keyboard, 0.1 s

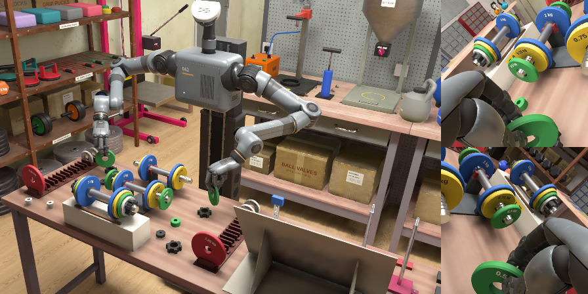R -465 853 1683, 2 98 -18, 16 -18 -97, 5, tips 17 35 122, 24 57 124, 6 57 124, -13 42 57. L 13 853 1419, -17 98 -8, 90 19 39, 5, tips 16 -33 123, 24 -55 124, 6 -55 124, -13 -42 57. Base. Camera 972, 2 43 90, 100 -5 0

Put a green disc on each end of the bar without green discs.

R> d8 s1 q4 j1 x5 L> a5 w6 e4 x5
